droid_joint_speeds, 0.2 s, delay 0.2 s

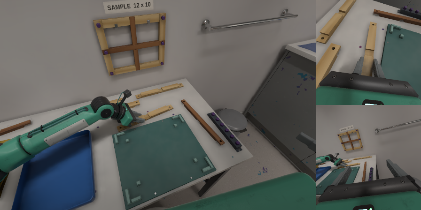R joints -43 12 82 140 120 -64 138, 251 -483 246, 95 29 -9, 28 -96 -4, 110. L joints 58 31 -74 102 69 -50 170, 578 -33 19, 19 -67 -72, -96 -28 0, 29. Torso joints 581. Base. Camera 131 -19 572, 67 -15 -72, -22 -97 0

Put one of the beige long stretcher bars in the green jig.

[0.00, 0.00, 0.00, 0.00, 0.00, 0.00, 0.00, 0.00, 0.20, 0.07, 0.02, 0.26, 0.21, -0.17, 0.03, 1.00, 0.001, 0.000, 0.000, 0.00]
